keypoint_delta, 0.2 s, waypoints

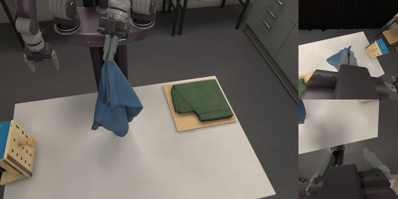R -429 805 761, 0 100 0, -98 0 -18, 94. L -109 570 595, -19 68 -71, -97 -1 25, 7. Base. Camera 1139, 4 80 60, 100 -5 0

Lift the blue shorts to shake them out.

R500500499500500501500500501 L500502499496503503504503501 B500501500
